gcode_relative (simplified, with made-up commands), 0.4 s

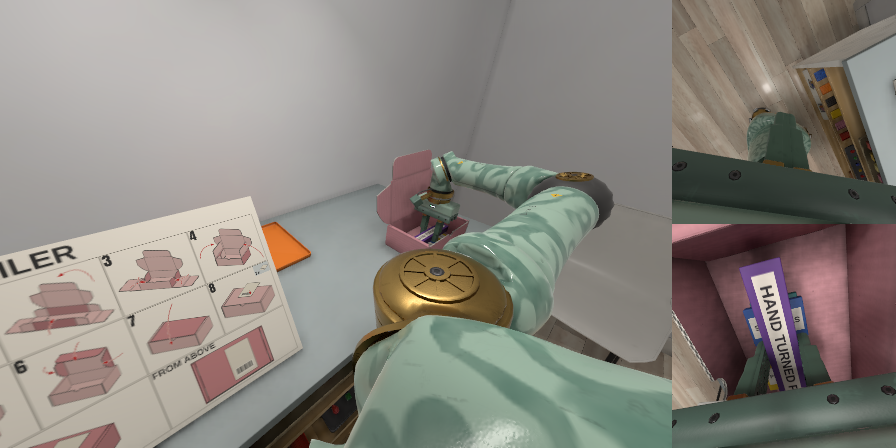R 59 -739 37, 1 0 -100, 82 -57 1, 31. L 396 237 158, 18 -1 -98, 27 -96 6, 0. Base. Head -73 31. Camera 161 -86 428, 26 -82 -51, -95 -30 0

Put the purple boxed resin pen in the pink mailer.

T1 G91 G1 X0.2 Y0.2 Z0.7 A0.0 B0.0 C0.0 S44.1
